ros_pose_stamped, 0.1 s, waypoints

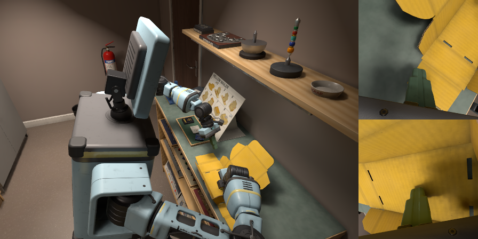R 430 -56 16, 0 47 -88, -1 -88 -47, 0. L 485 162 69, 19 -42 -89, -91 -41 0, 0. Base. Camera 79 -664 848, 21 81 -55, 96 -27 -3
right_pose: {position: {x: 0.4305, y: -0.0562, z: 0.0158}, orientation: {x: -0.970, y: 0.004, z: 0.002, w: 0.245}}
right_gripper: {position: 0.0000}
left_pose: {position: {x: 0.4845, y: 0.1623, z: 0.0686}, orientation: {x: 0.818, y: -0.526, z: 0.197, w: 0.127}}
left_gripper: {position: 0.0000}
base: {forward: 0.0000, left: 0.0000, turn_left: 0.000}

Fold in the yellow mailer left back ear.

right_pose: {position: {x: 0.4301, y: -0.0575, z: 0.0059}, orientation: {x: -0.970, y: 0.005, z: 0.002, w: 0.242}}
left_pose: {position: {x: 0.4984, y: 0.1588, z: 0.0616}, orientation: {x: 0.821, y: -0.520, z: 0.198, w: 0.124}}
base: {forward: -0.0001, left: 0.0002, turn_left: -0.001}
